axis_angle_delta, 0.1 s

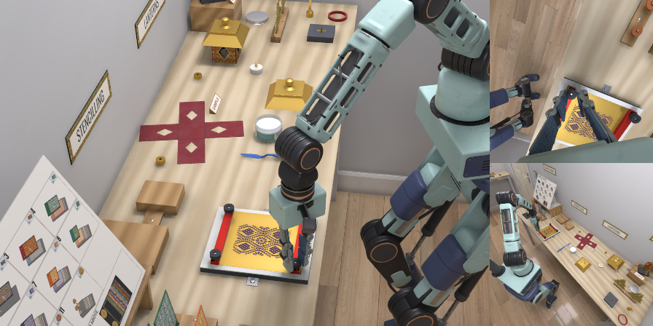R 487 285 50, 0 0 -100, 95 30 0, 22. Base. Camera 739 1319 1157, -11 -77 -63, -99 17 -3

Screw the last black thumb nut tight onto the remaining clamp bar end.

position: -0.1 -0.2 0.0; rotation: 0.00 0.00 -1.00 27.5; gripper: 3.2
base: 0.0 0.0 0.0
